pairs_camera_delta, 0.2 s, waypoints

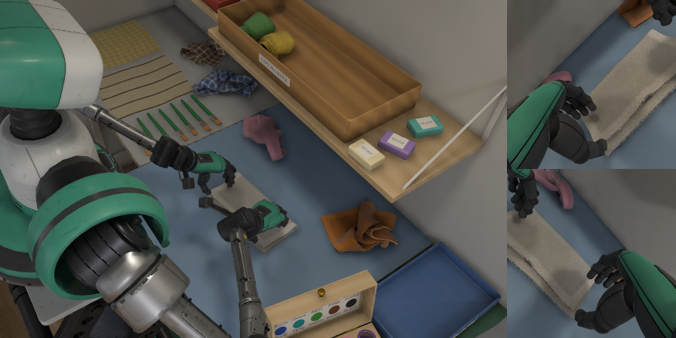R 22 151 1221, 6 58 81, 57 -69 45, 50, tips 15 14 124, 21 79 125, 4 80 125, -13 80 121, -27 82 109. L -97 49 1348, 10 63 77, -90 39 -20, 46, tips 15 -16 124, 21 -77 125, 3 -78 125, -12 -78 122, -28 -80 110. Base. Camera 1092, 1 -67 -75

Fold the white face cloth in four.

R: position x=+1 y=-4 z=-6 rotation rx=-1.3 ry=-0.5 rz=+0.5 grip=+1 thumb thumb_x=+0 thumb_y=+0 thumb_z=+0 index index_x=+0 index_y=+0 index_z=+0 ring ring_x=+0 ring_y=+0 ring_z=+0 little little_x=+0 little_y=+0 little_z=+0 | L: position x=+0 y=-3 z=-2 rotation rx=-0.5 ry=-0.9 rz=+0.8 grip=-1 thumb thumb_x=+0 thumb_y=+0 thumb_z=+0 index index_x=+0 index_y=+0 index_z=+0 middle middle_x=+0 middle_y=+0 middle_z=+0 ring ring_x=+0 ring_y=+0 ring_z=+0 little little_x=+0 little_y=+0 little_z=+0
